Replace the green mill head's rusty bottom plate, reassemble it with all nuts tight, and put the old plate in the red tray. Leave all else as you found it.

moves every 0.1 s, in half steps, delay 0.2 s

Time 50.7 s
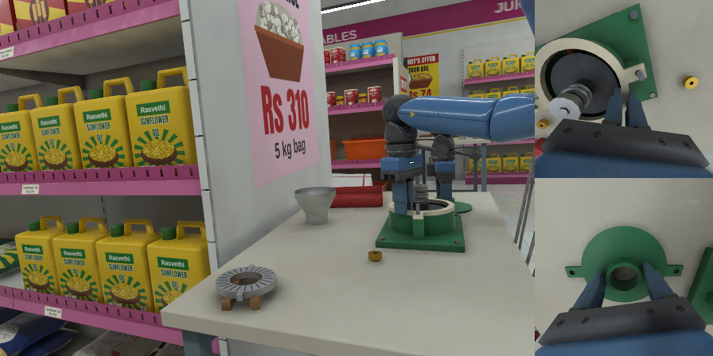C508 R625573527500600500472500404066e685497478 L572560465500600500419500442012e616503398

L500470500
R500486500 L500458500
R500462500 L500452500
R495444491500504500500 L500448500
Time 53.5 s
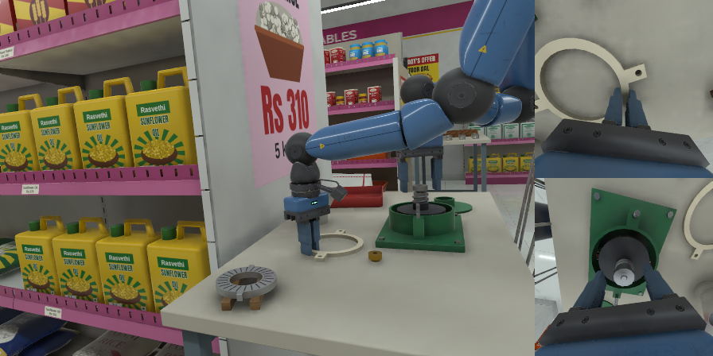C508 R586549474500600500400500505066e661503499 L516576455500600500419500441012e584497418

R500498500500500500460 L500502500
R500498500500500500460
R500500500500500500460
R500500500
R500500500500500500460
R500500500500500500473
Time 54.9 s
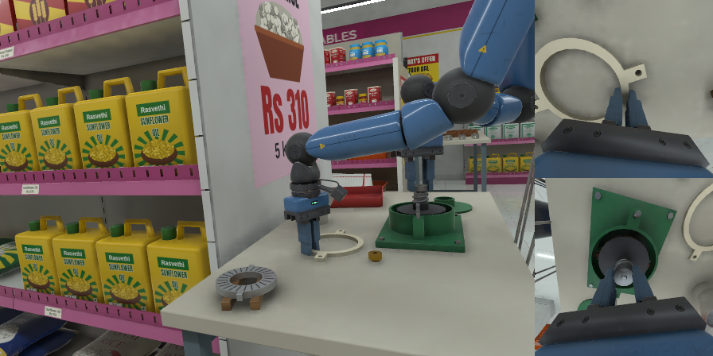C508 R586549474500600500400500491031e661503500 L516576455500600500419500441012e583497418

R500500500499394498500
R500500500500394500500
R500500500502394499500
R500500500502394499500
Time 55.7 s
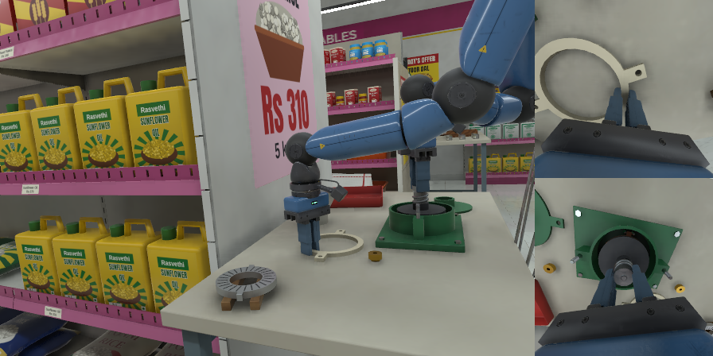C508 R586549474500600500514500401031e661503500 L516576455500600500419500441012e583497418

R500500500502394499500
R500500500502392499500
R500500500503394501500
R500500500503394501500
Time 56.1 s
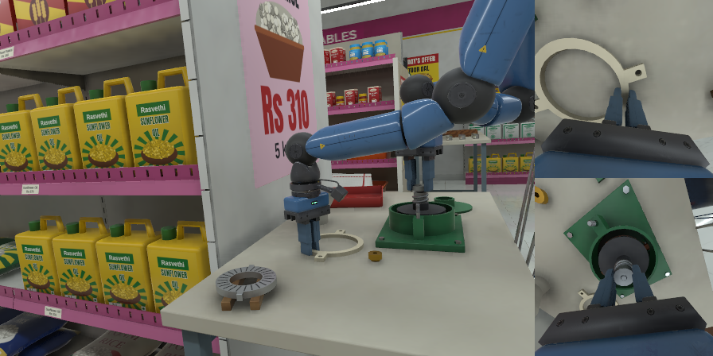C508 R586549474500600499582499442031e661504499 L516576455500600500419500441012e583497418

R500500500503394501500
R500500500501394502500
R500500500501392502500
R500500500501392502500
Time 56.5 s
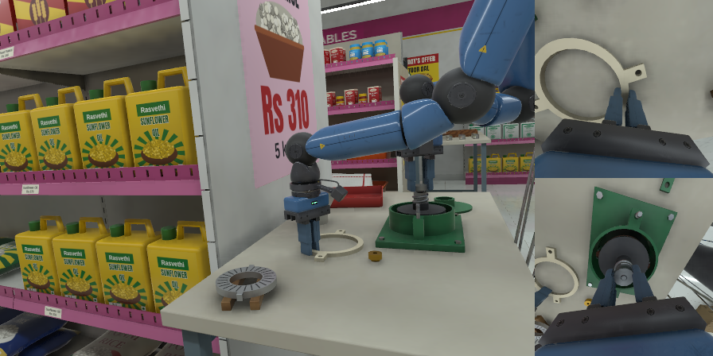C508 R586549474501600500598500519031e661504499 L516576455500600500419500441012e583497418

R500500500501394502500
R500500500501394502500
R500500500501394502500
R500500500500394500500
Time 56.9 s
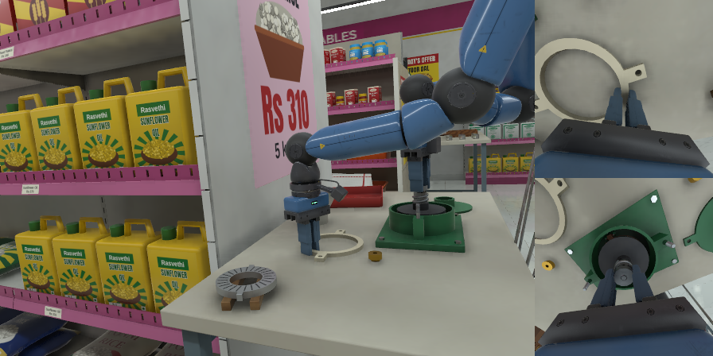C508 R586549474501600500553500585031e661504499 L516576455500600500419500441012e583497418

R500500500500418500500
R500500500500460500500
hold
hold
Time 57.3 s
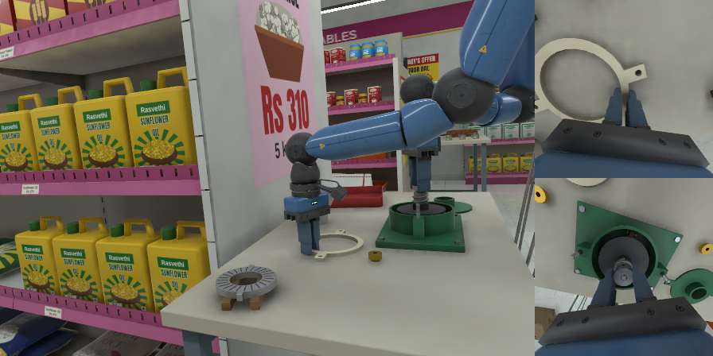C508 R586549474500600500489500599031e661504499 L516576455500600500419500441012e583497418

R500500500500500500512
hold
hold
hold
R500500500500508500500
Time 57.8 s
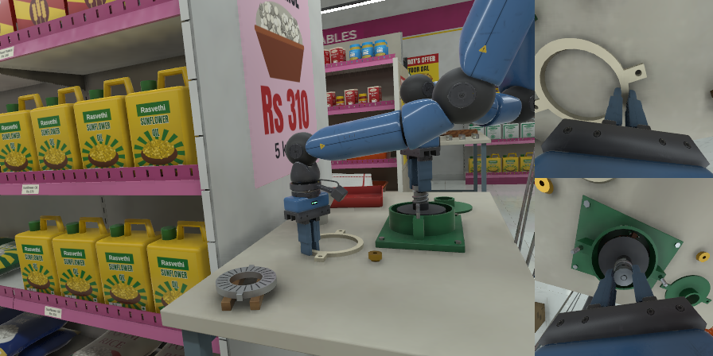C508 R586549474500600500487500599040e661504499 L516576455500600500419500441012e583497418

R500500500500548500500
R500498500500588500500
R500498500501606502500
R500500500501608502500
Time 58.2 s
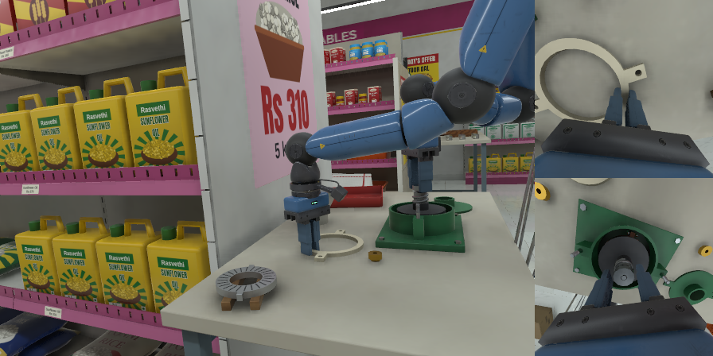C508 R586549474501600500512500599043e661504499 L516576455500600500419500441012e583497418

R500500500500608500500
R498500501500610500500
R498500501500610500500
R500500500498610501500
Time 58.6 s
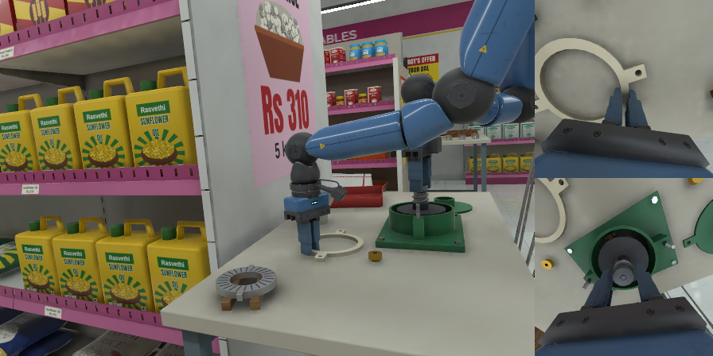C508 R586549474500600500581500558043e661504499 L516576455500600500419500441012e583497418

R500500500500610500500
R500500500500608500500
R499500498500608500500
R500500500500610500500
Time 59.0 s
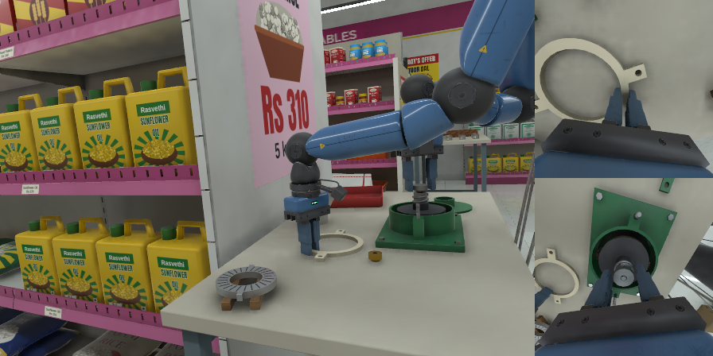C508 R586549474500600500598500478043e661503499 L516576455500600500419500441012e583497418

R500498500500610500500
R500498500500608500500
R500500500500608500500
R500500500500610500500
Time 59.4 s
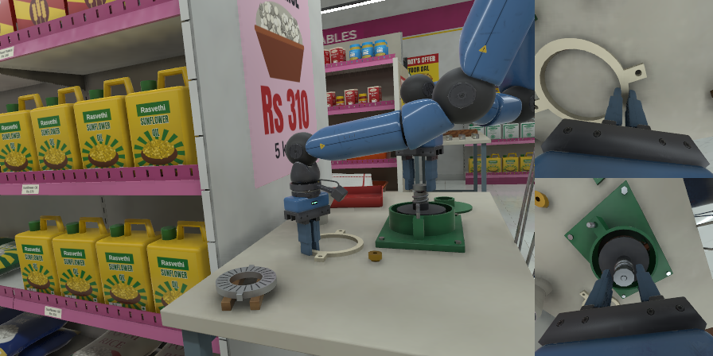C508 R586549474500600500540500408043e661504499 L516576455500600500419500441012e583497418

R500500500500610500500
R500500500500610500500
R500500500500610500500
R500500500500608500500
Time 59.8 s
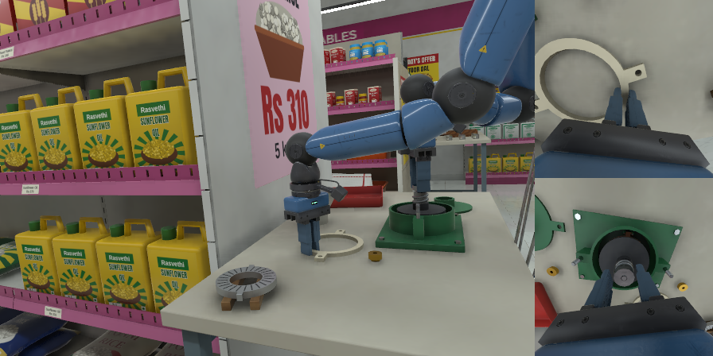C508 R586549474500600500468500405043e661504499 L516576455500600500419500441012e583497418

R498500501501608502500
R498500501501610502500
R500500500498610501500
R500500500498608501500
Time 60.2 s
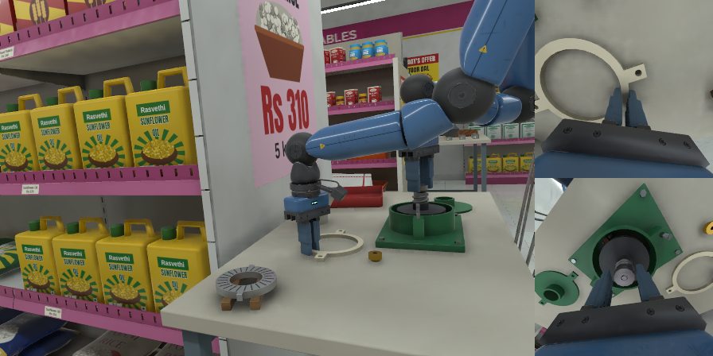C508 R586549474500600501408500460043e661504499 L516576455500600500419500441012e583497418

R500498500500608500500
R500498500500602500500
R499500498500564500500
hold
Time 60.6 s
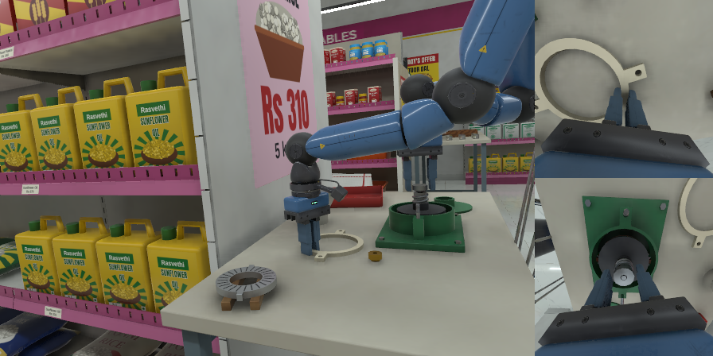C508 R586549474500600500409500540043e661503499 L516576455500600500419500441012e583497418

R500500500
R500500500500500500500
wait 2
R500500500500500500477
hold
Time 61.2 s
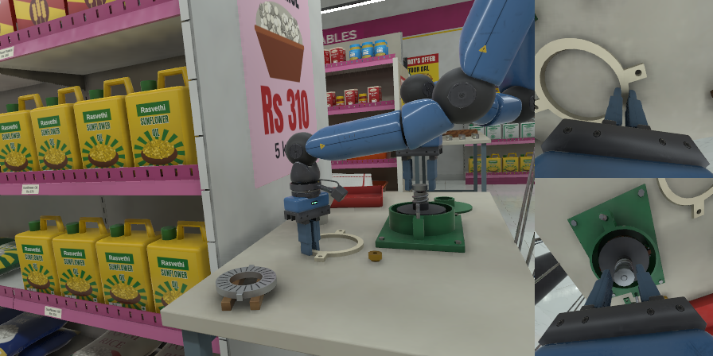C508 R586549474500600500418500557043e661504499 L516576455500600500419500441012e583497418

hold
hold
hold
hold
R500498500500492500500
